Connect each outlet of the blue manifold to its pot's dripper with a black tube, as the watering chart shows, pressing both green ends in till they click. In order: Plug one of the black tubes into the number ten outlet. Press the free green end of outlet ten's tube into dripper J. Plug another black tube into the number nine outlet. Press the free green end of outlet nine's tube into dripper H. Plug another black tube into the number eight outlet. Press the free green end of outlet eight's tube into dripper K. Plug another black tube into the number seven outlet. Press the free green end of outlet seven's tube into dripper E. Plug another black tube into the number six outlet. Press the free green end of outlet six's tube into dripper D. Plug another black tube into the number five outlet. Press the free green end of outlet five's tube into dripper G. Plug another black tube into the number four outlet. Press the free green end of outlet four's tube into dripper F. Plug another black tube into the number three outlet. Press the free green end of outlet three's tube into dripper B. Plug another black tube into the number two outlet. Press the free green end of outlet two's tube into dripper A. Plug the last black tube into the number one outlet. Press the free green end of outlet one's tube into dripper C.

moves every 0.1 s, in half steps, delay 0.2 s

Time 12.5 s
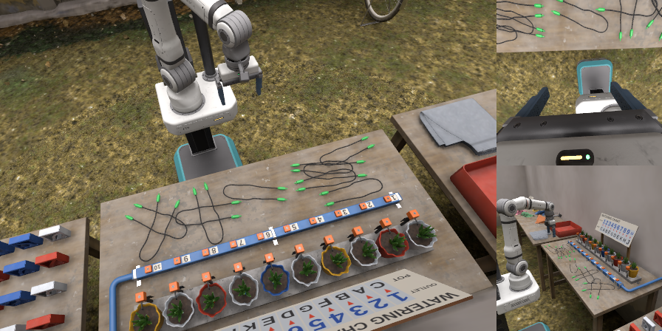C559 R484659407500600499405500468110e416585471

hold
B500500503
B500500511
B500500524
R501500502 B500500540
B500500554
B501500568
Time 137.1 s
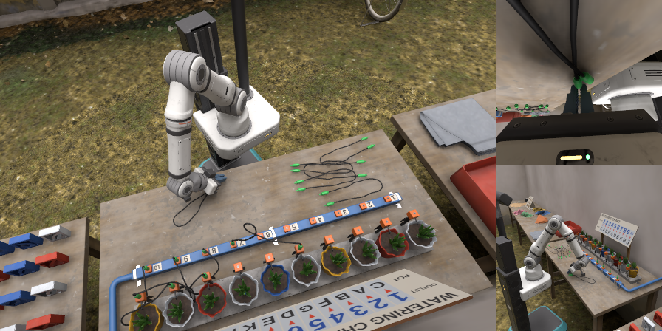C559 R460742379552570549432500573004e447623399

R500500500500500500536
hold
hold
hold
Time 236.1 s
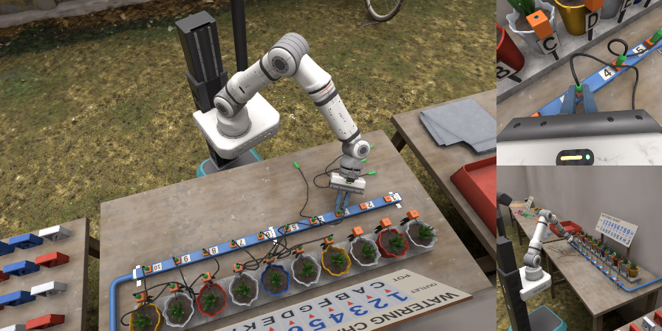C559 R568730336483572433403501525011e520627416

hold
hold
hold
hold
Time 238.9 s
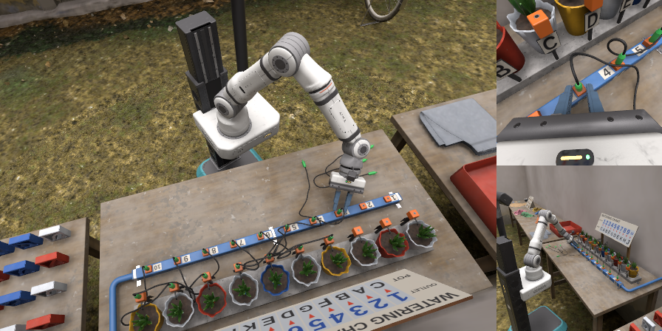C559 R569729341484573434403500524024e519626418

R492482576546486489500
R487486574549486490500
R482490570552486491500
R477494568553484493500
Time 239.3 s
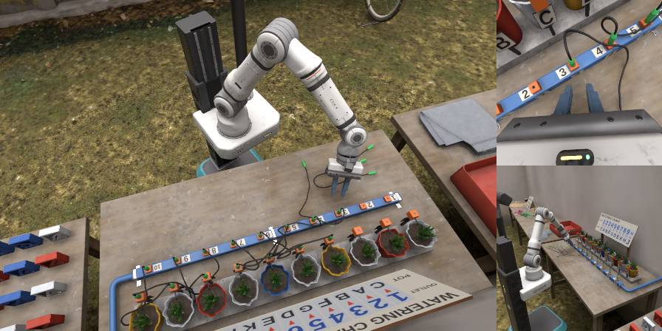C559 R567725355493589455401500516024e509618424

R472496567554484495500
R470500568556484496500
R467502567557484497500
R463506564558484499500
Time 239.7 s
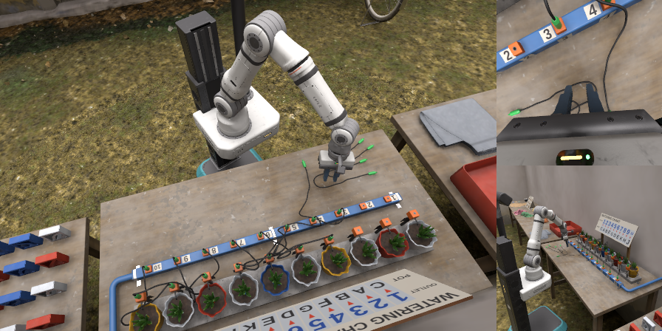C559 R560725371500600498400500502024e501615424

R461510563558484499500
R460514561557484502500
R456516559556484504500
R457522556557482506500
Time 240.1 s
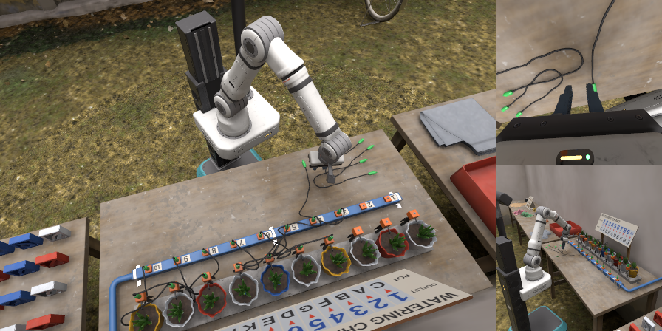C559 R551727384496592538401500490024e501617418

R460528548554484508500
R472532533542488507500
R482526518530492505500
R491514509515496503500
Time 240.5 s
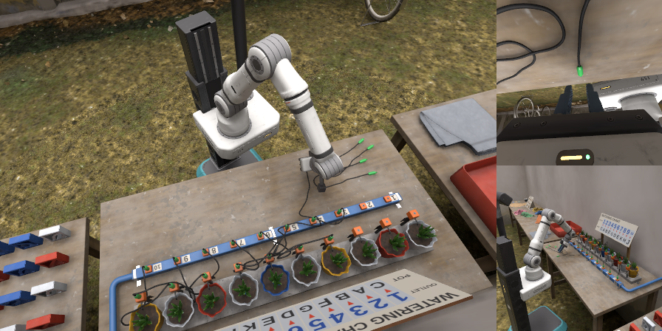C559 R544733393487575565402500480024e507625407

hold
hold
hold
R503518501
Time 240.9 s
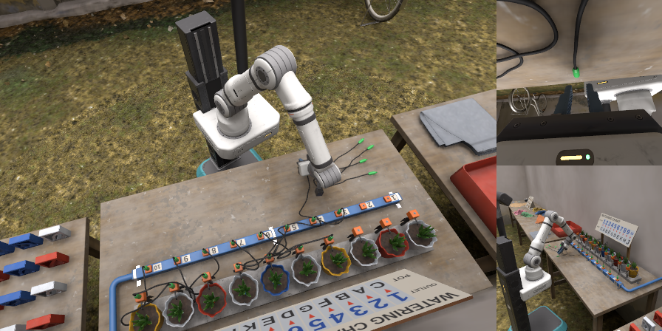C559 R543735394485570569402500478024e509627404

R505536504500502500500
R504536503
R500526500
R498516501
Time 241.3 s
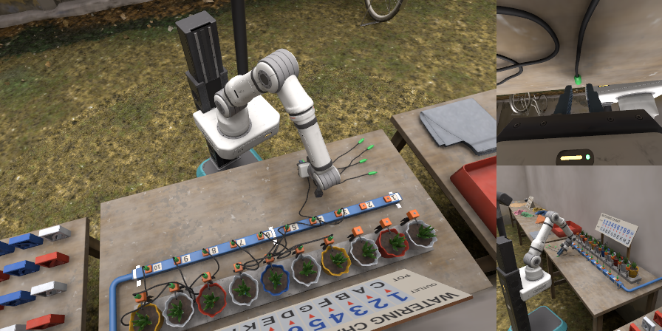C559 R544741394485570570402500479024e511630401

R500508500
R500502500
hold
hold
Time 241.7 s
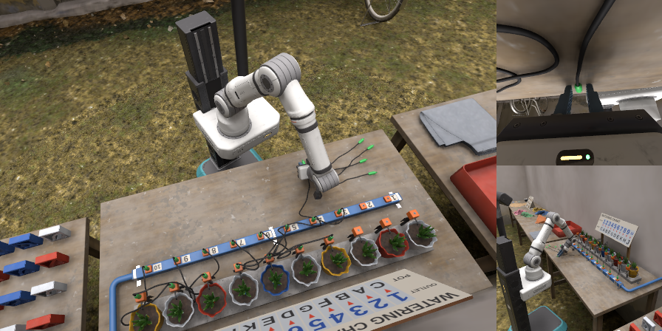C559 R544743394485570569402500479024e512631400

R500500500
R500500500500500500476
hold
hold
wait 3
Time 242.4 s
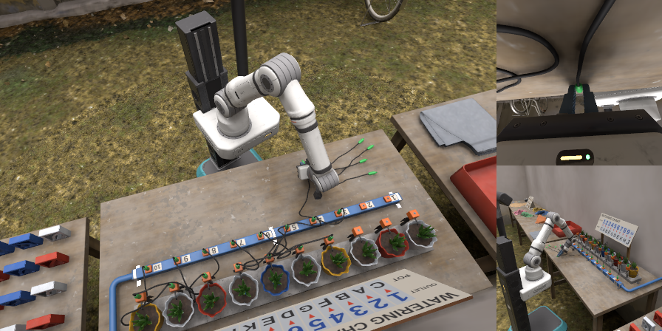C559 R544743394485570569402500479012e512631400

R500496500
R502476499498500501500
R503450494495500498500
R511428483485498497500
R521414471472498494500
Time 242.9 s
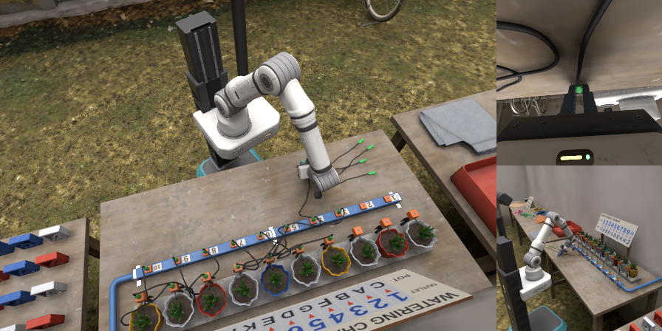C559 R544737394486572568402500479011e510628403

R532414457462498493500
R540422443457498491500
R548432432455498492500
R554440427454498490500
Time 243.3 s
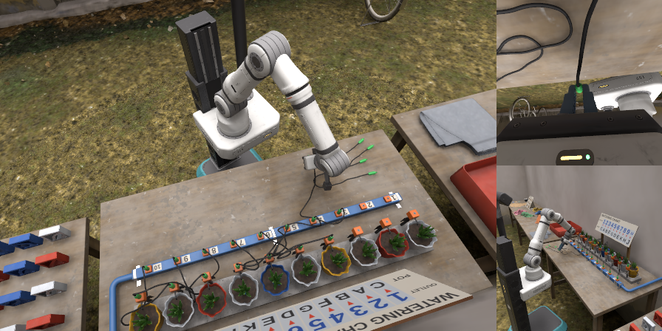C559 R551719384489588547402500478011e502618415

R558448420452498489500
R561454414449498488500
R564462410449498488500
R565468408448498486500
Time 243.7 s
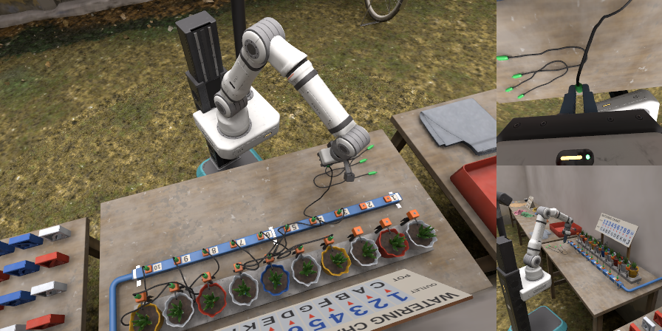C559 R564707367497599513403500477011e502616420

R566476405448498486500
R567480404448498486500
R569484403448498486500
R569490403448498486500
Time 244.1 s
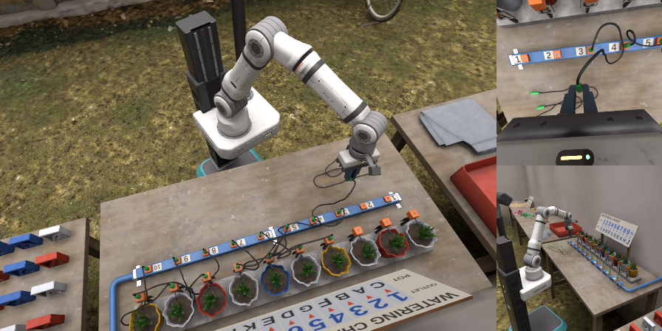C559 R576701350505598479403500476011e506618420

R569498403446496487500
R565506408449496488500
R550518431460498489500
R533522456471498492500
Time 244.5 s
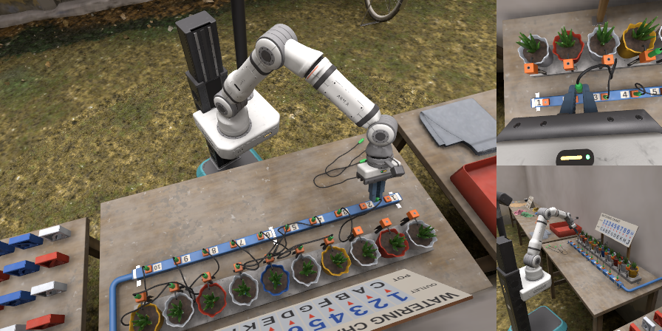C559 R593699326516579441404500474011e514623416

R514516479484498495500
R503508494495500498500
hold
hold
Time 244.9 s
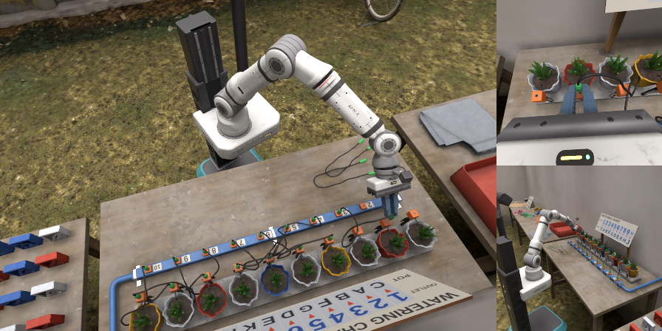C559 R598702320520570431404500473011e517626414

hold
hold
hold
R498502501
hold
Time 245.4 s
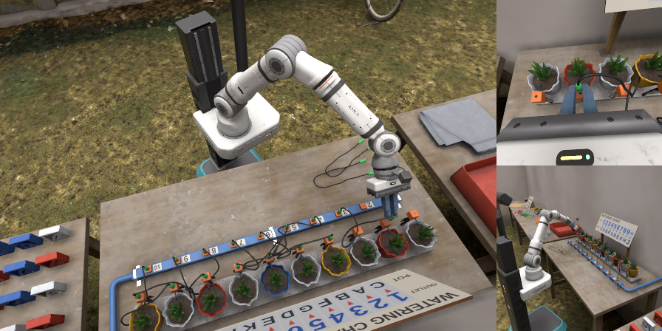C559 R598702321519570431404500473011e517627414

hold
hold
R499510503497500499500
R499518503
R501518502
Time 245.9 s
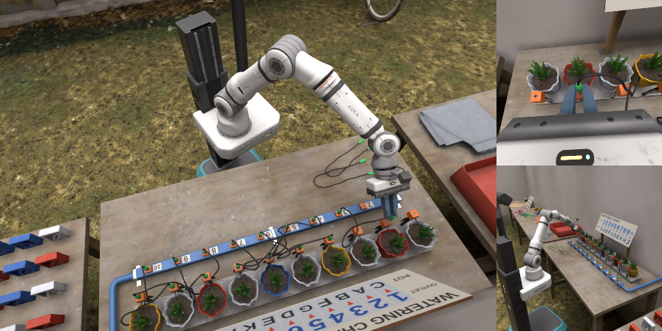C559 R597704321519570431404500473011e517627414

R500514500
R499514498
R500520500
R500528500504500503500
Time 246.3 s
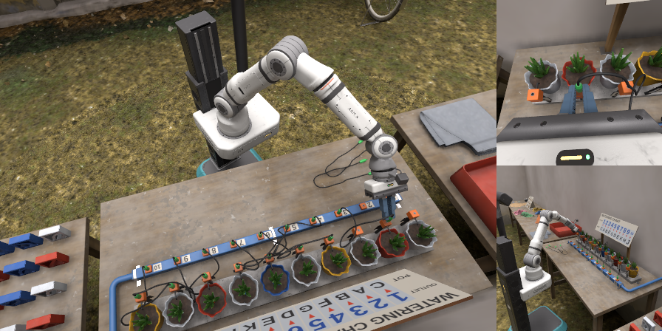C559 R598706321520569430404500473011e518627413

R499534498506500503500
R499532498508500503500
R499522498511500503500
R498522501506500503500
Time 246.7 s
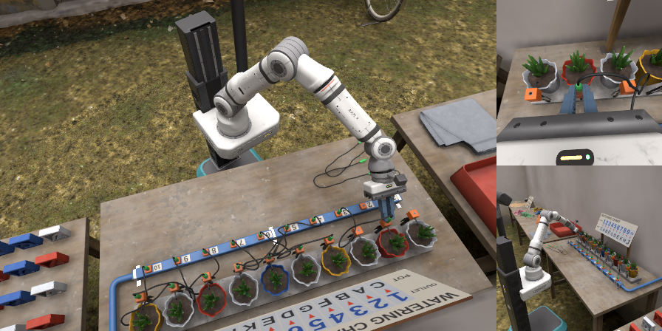C559 R598709321520570431404500473011e519628412

R498520501498500501500
R498512501498500501500
R499502503500500500500
R499500503
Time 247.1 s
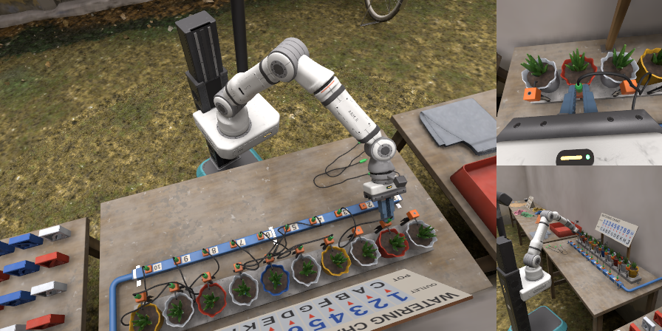C559 R598709321520569430404500472011e519628413

hold
R499500503501500502500
hold
R499500503500500500513
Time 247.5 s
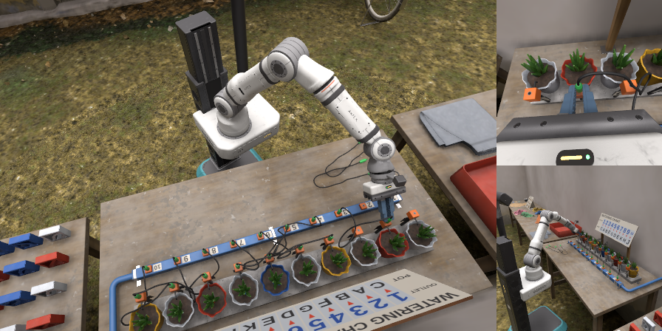C559 R598709321520569430404500473011e519628413

hold
hold
hold
R499496503
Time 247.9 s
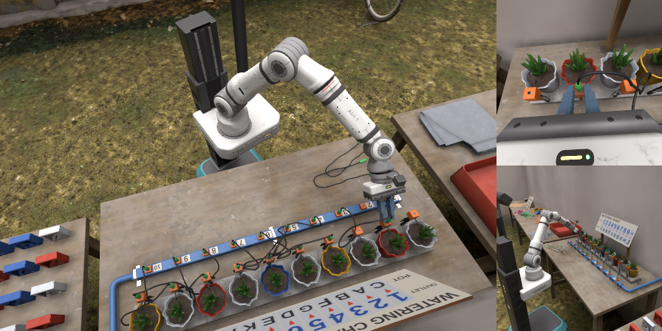C559 R598709321520569430404500473024e519628413

R496484518503502501500
R494470541505506502500
R497462567518518504500
R500462586532530506500
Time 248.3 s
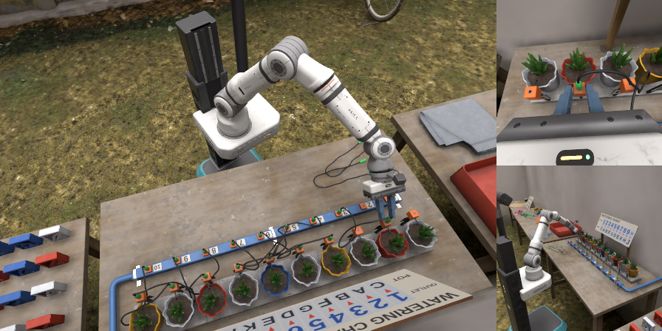C559 R597706325518570431403500475024e517626416

R506470594543536505500
R510476596547540503500
R511486596549540499500
R511494596548540497500
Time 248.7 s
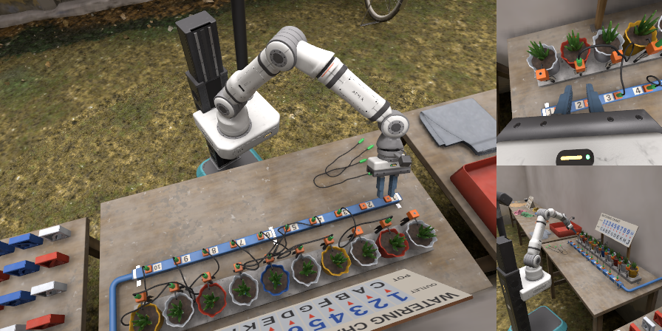C559 R597699342503585448400501496024e519625421

R512500593548540493500
R514506592546542489500
R515516589545542486500
R514524587544540481500
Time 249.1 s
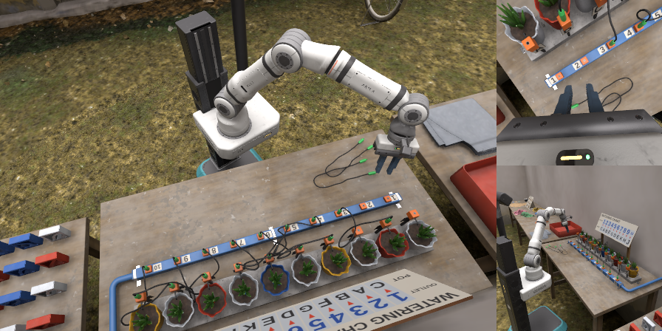C559 R600698363495598481404501526024e522627420

R514536583543540478500
R514544579541542474500
R513556572540542473500
R512566562536540470500
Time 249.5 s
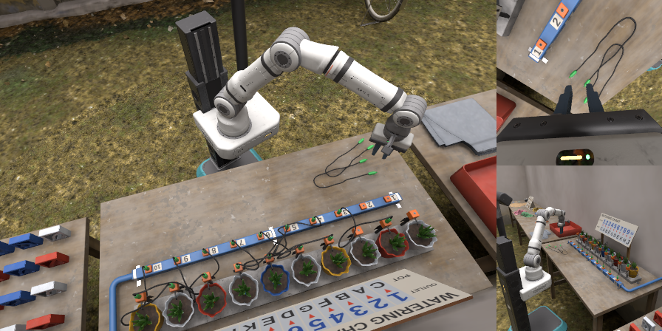C559 R603706383512598515418501557024e519624421

R510576549534540466500
R506580537531542464500
R503578523527540466500
R502572512520534469500
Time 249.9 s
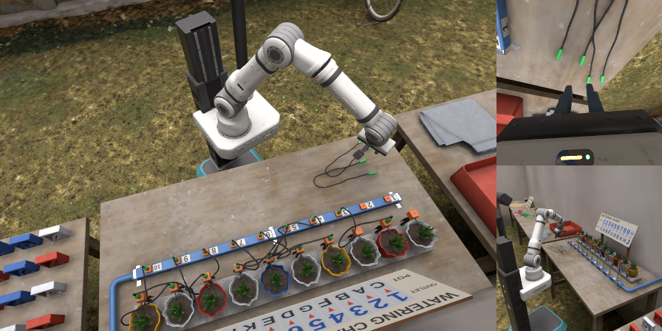C559 R605719394537587531436500576024e515622421

R500558504514526475500
R497542499509518482500
R499520498504510491500
R500506500
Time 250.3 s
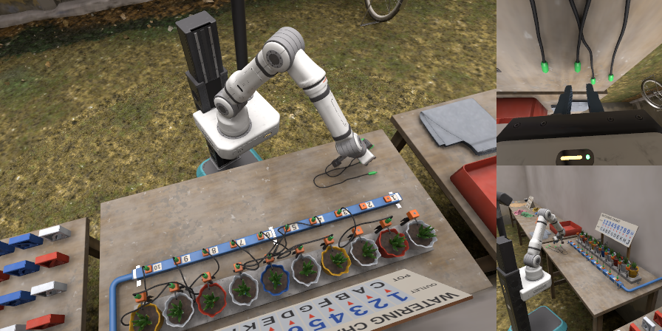C559 R605733397561573531454500589024e516624417

hold
hold
R498518501500504500500
R497534504
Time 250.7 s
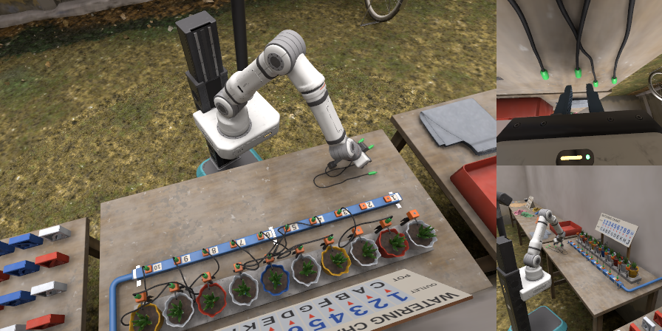C559 R605735397564571531457500590024e516625416

R499536503500502500500
R500526500
R500516500
R500508500
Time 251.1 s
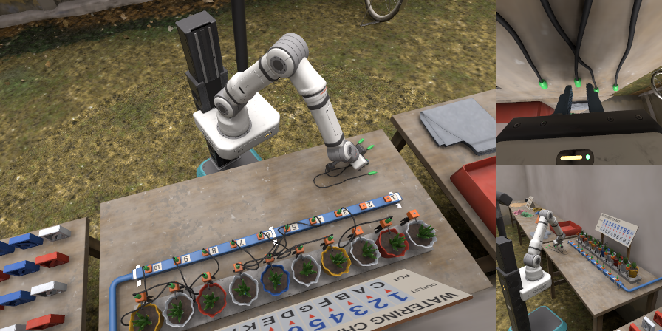C559 R605742397564571529459500591024e519627414

hold
hold
hold
hold
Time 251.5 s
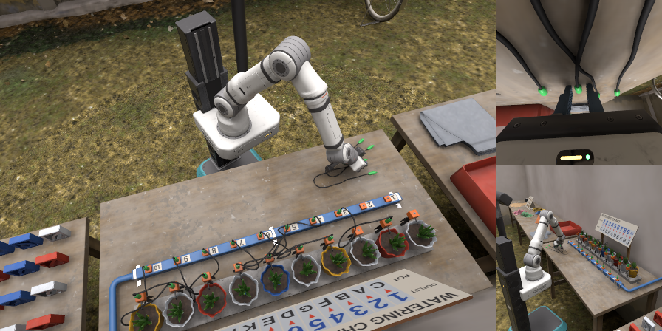C559 R605743397565571529459500591024e520628414

hold
R500498500
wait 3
R500498500500500500476
hold
R500500500
hold
hold
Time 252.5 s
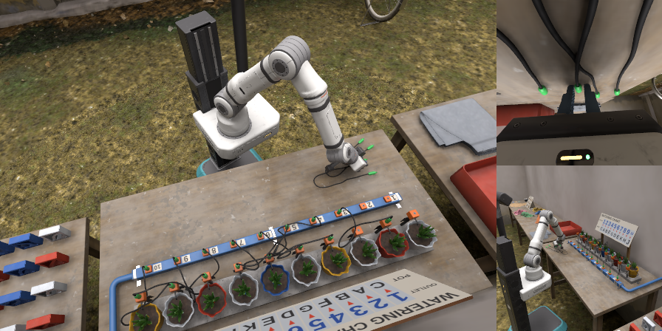C559 R605742397565571529459500591012e520628414

hold
R499488498
R498468492499498503500
R496454484495492512500
R494454476490484521500
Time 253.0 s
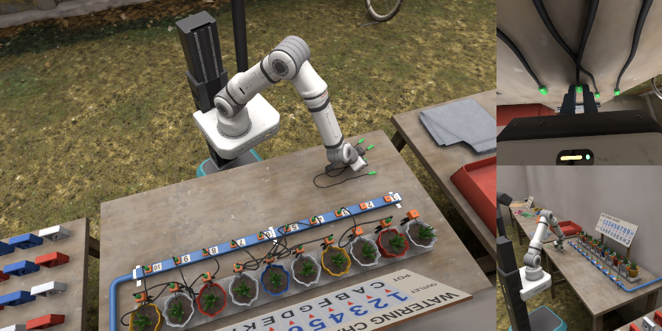C559 R605739396564571529458500591012e518626415

R491458466483476529500
R487462457480472535500
R486466451475470538500
R485472445468466539500
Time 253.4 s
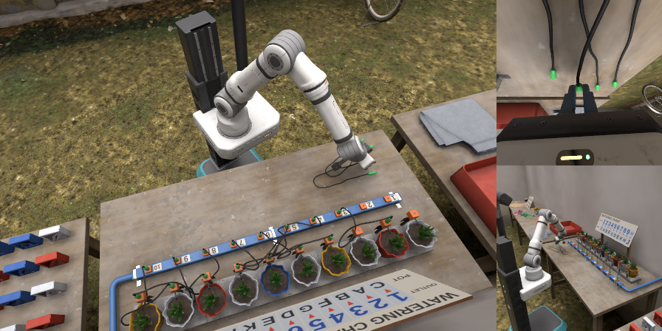C559 R603730389543585529444500583012e516625416

R483476441466466538500
R482478439465466536500
R482480439462464535500
R484484439458464533500
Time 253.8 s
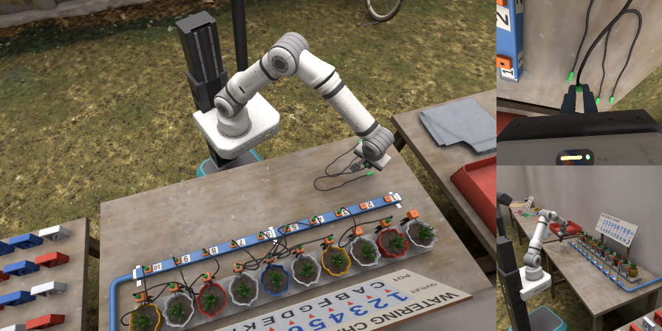C559 R600724376512598513425501567012e521628416

R484488439457466529500
R481492438457464525500
R481494438456464523500
R482498439452464520500
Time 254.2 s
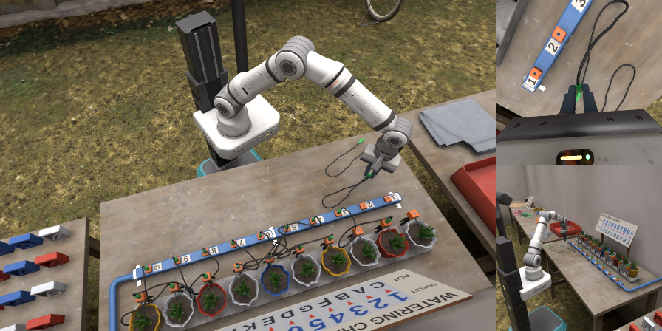C559 R596721362491598481411501545012e525630418

R483504437451464519500
R481508438451464514500
R485514449455468510500
R491520469465476507500
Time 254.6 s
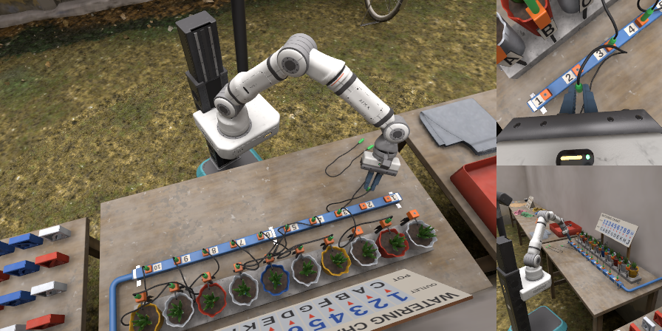C559 R593720350488585449403500523012e526629420

R494520485478484505500
R497512495
hold
hold
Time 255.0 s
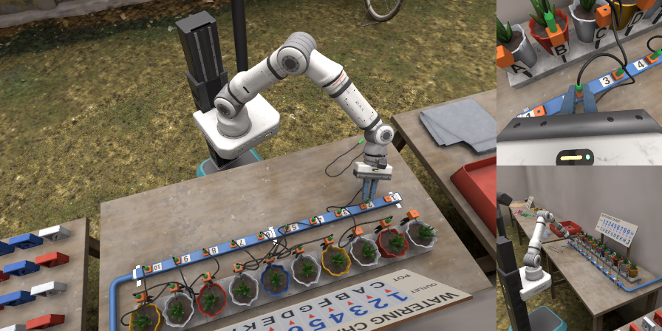C559 R592724343494571430400500508012e526629421

hold
hold
hold
hold
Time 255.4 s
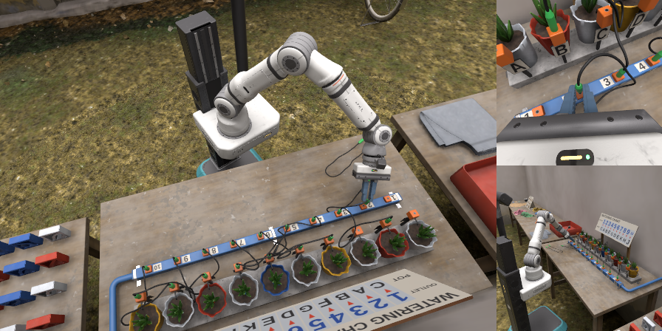C559 R592724344494572430400500508012e526629421

hold
hold
hold
hold
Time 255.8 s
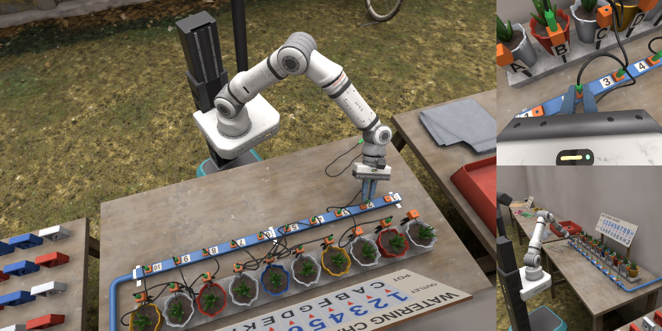C559 R591724344494572430400500508012e526629421

R500502500
R500510500498498501500
R500516500496498502500
R500516500
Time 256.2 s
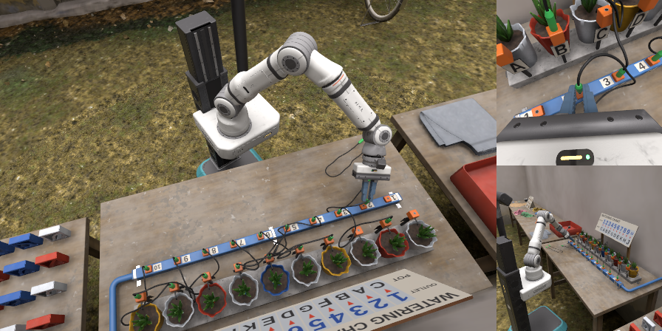C559 R591725344495571430400500507012e526630421

R500512500
R500514500
R500520500503500501500
R500526500
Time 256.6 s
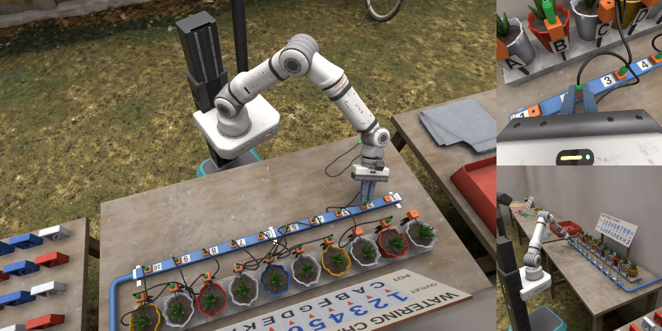C559 R592728344494570429400499507012e528631420

R500530500506500499500
R499528498509500500500
R499516498509500500500
R500516500504500500500
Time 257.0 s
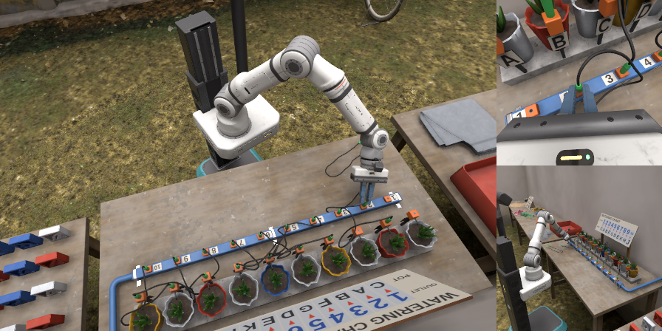C559 R592730344495572430400499507012e529632419

R500514500498500501500
R500506500496500502500
R500498500
R500496500
